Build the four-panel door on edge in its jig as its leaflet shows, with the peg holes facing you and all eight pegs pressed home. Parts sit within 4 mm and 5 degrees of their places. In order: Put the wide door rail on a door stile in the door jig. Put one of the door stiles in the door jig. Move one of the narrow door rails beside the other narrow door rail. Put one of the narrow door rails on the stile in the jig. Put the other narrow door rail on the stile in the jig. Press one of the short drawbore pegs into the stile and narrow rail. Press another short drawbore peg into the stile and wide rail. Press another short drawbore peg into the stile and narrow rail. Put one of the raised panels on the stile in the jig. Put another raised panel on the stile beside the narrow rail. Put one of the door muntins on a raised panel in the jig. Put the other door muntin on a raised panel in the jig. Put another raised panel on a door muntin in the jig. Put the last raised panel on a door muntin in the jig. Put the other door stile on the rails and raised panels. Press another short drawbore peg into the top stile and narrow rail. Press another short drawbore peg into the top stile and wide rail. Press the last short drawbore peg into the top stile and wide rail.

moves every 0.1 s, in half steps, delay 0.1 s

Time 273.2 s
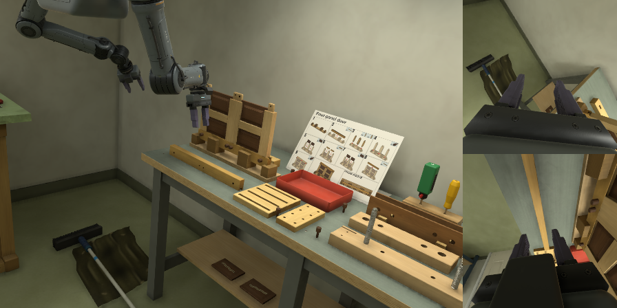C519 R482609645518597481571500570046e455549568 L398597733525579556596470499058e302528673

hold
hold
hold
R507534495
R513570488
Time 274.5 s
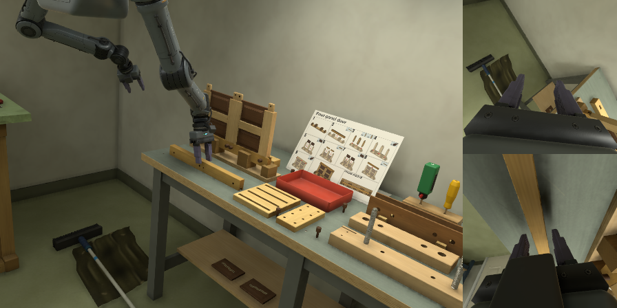C519 R489646638518597481571500570046e461545575 L398597733525579556596470499058e302528673

R502514498
hold
hold
R500500498500500500460
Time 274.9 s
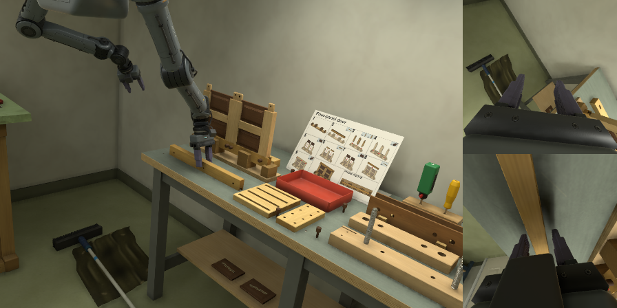C519 R490648638518597482571500570046e461544576 L398597733525579556596470499058e302528673

R500500498500500500460
R500500500500500500460
hold
hold
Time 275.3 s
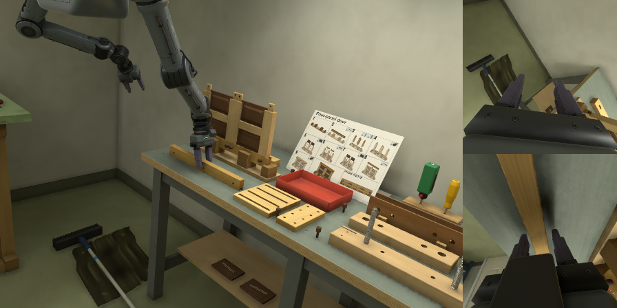C519 R490648638518597481571500570032e461544576 L398597733525579556596470499058e302528673

R500500500500500500468
hold
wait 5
R500492500
R500480500
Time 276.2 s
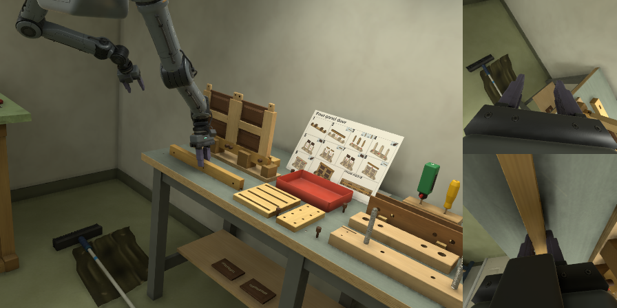C519 R490648637518597481571500570026e461544575 L398597733525579556596470499058e302528673

R505456505500500498500
R510432512499500496500
R515414517499500494500
R518404522499500494500
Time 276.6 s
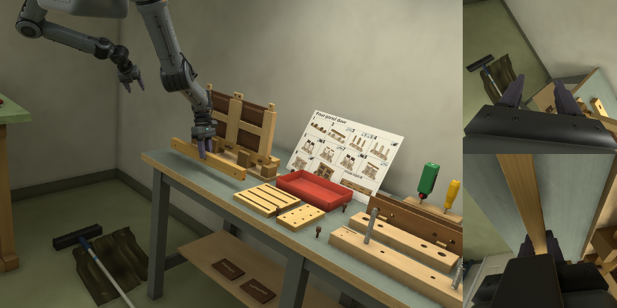C519 R491634640521596482571498570026e462546569 L398597733525579556596470499058e302528673

R522400523499500496500
R523400527498500498500
R523402529498500498500
R525402530
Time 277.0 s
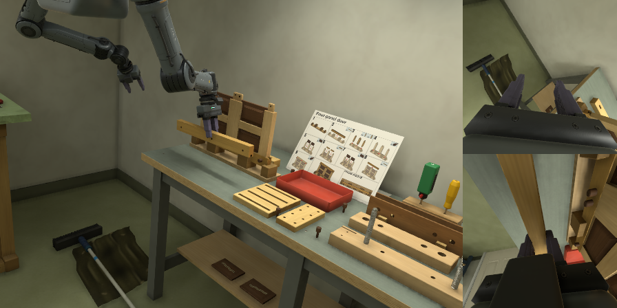C519 R496612645524595481571497570026e463546570 L398597733525579556596470499058e302528673

R525402530500502498500
R524402532
R526404534
R529406537498500502500
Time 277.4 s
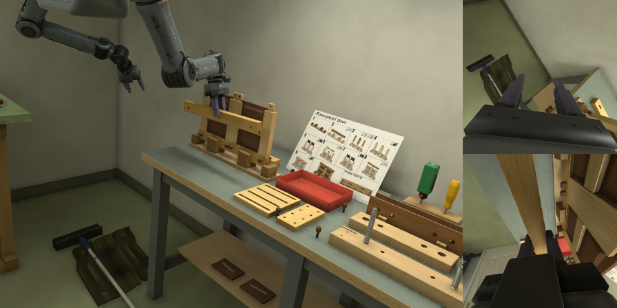C519 R502591652524595481571496570026e463543577 L398597733525579556596470499058e302528673

R532408541
R535412546502502502500
R539420551501500504500
R542432554501500504500
